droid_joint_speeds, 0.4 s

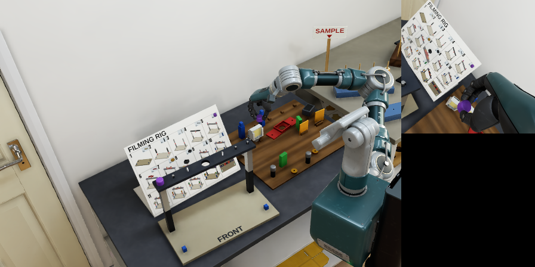R joints 128 61 -100 113 88 -75 46, 515 -184 1060, 5 1 -100, 99 15 5, 17, tips 13 30 124, 25 60 125, 7 63 126, -10 43 56, -22 42 51. Torso joints 557. Base. Camera -286 852 2085, 57 -52 -64, -73 -67 -11

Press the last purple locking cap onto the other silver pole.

[0.02, -0.36, 0.21, 0.04, 0.26, 0.05, -0.01, 0.98, 0.004, 0.000, 0.000, 0.000, 0.000, 0.000, 0.000, 0.000, 0.000, 0.000, 0.000, 0.000, 0.000, 0.000, 0.000, 0.001, 0.000, 0.000, 0.000]
